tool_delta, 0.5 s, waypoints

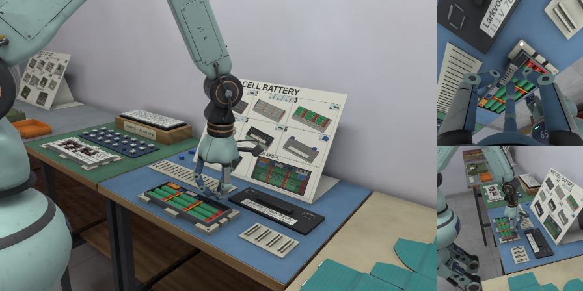R 1 390 744, -4 100 2, -55 0 -83, 18, tips 0 -19 146, 14 9 145, -14 9 145. Base. Camera 442, 1 34 94, 100 -2 0

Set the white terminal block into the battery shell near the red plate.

R515510509500501512485t500503498i498498499m502497499 B500500500
